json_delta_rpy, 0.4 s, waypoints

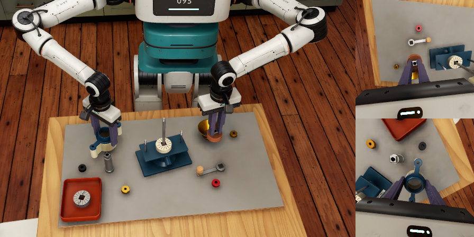R 398 -274 82, 0 0 -100, -62 -79 0, 68. L 434 104 157, 0 1 -100, 31 -95 -1, 17. Base. Camera 1342 -95 1254, -66 5 -75, 4 100 3

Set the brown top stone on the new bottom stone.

{"right": {"position": {"x": -0.3, "y": 0.2, "z": 2.4}, "rotation": {"roll": 0.1, "pitch": -0.2, "yaw": 0.0}, "grip": 0.45}, "left": {"position": {"x": 6.8, "y": -103.6, "z": 117.0}, "rotation": {"roll": 0.0, "pitch": 0.1, "yaw": -0.5}, "grip": 0.00}}
